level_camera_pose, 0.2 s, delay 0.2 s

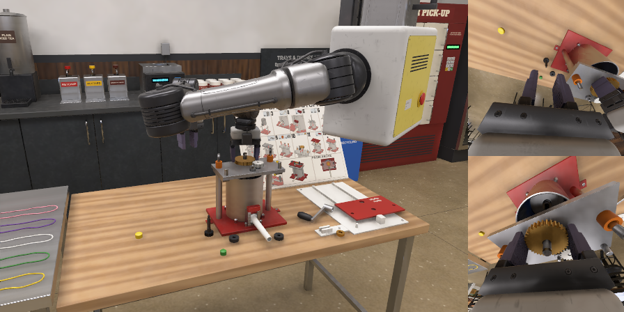R 40 405 1164, -1 100 -1, 99 1 13, 70. L -147 342 1109, 1 100 0, 87 0 50, 29. Base. Camera 631, 0 33 95, 100 -1 0
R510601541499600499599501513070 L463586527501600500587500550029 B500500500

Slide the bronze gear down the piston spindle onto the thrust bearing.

R510601541499600499599501513082 L463585527501600500587500550029
